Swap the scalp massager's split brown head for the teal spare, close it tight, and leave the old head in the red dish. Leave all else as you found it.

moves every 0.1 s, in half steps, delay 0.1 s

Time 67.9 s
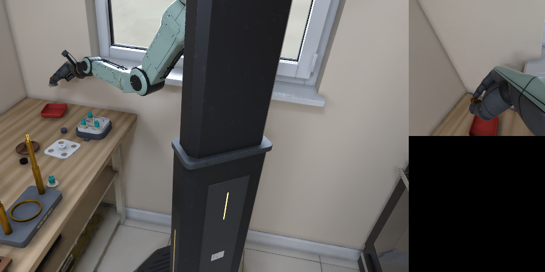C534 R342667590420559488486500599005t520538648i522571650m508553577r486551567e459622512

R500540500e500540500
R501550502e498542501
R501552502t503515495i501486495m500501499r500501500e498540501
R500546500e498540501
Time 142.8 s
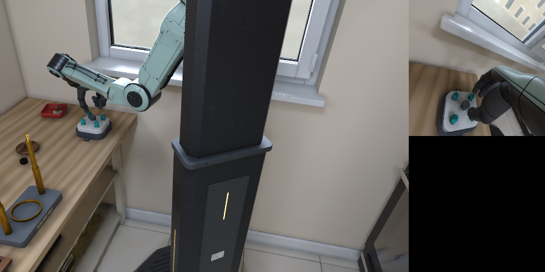C534 R394677555492599508563499577038t519528649i531585650m508585650r487548580e465630490

R545474467530504533500
R551470461534512540500
R556468458538516545500
R556470458539516544500
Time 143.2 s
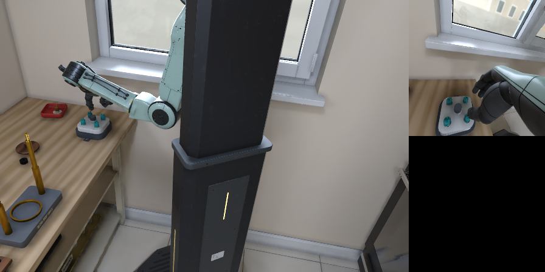C534 R403670548468589532567497574038t519528649i531585650m508585650r487548580e488637479

R549476462535514541500
R539480468530512536500
R527486479520508525500m501500500
R516494488513504513500
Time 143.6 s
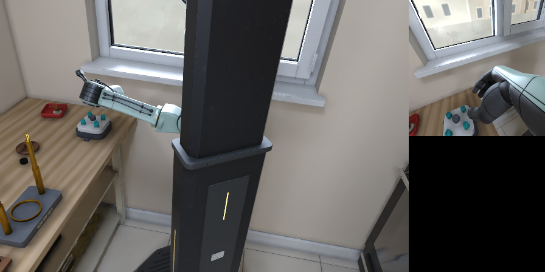C534 R412664542452569554574499567038t519528649i531585650m508585650r487548580e503638476

R506498494506502506500
hold
R500500500
hold
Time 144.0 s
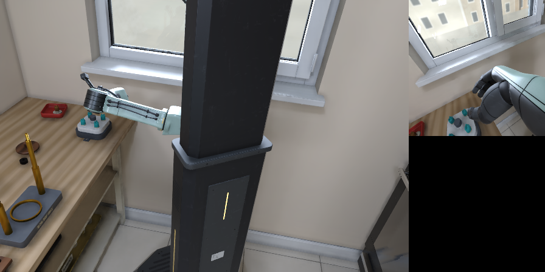C534 R414663540449562559575500566038t519528649i531585650m509585650r487548580e507638476

hold
hold
hold
hold
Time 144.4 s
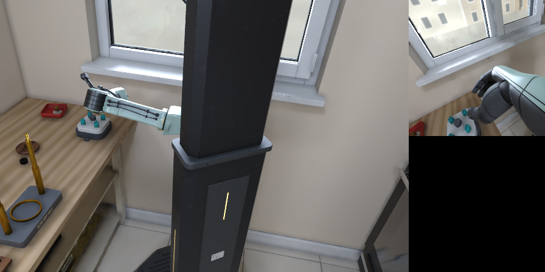C534 R414663540449562559575500566038t519528649i531585650m509585650r487548580e507638476

hold
hold
hold
hold
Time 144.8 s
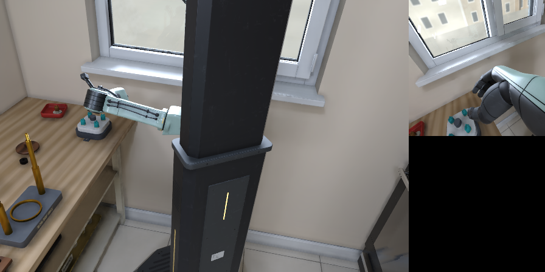C534 R414663540449562559575500566038t519528649i531585650m509585650r487548580e507638476

done
